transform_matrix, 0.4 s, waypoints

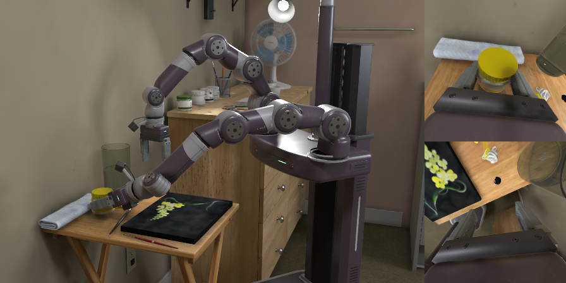R 497 -203 814, -1 0 -100, 48 -88 -1, 85. L 713 -91 732, 55 -73 -41, -80 -60 0, 69. Camera 1033 1349 1278, -43 -87 -24, -90 44 0
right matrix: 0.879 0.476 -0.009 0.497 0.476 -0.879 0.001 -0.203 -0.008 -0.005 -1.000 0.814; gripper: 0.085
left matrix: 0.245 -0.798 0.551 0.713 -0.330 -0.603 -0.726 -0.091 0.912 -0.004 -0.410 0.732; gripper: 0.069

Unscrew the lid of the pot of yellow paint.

right matrix: 0.879 0.476 -0.009 0.498 0.476 -0.879 0.001 -0.201 -0.008 -0.005 -1.000 0.814
left matrix: 0.261 -0.772 0.579 0.576 -0.315 -0.635 -0.705 -0.151 0.913 0.001 -0.409 0.736; gripper: 0.059
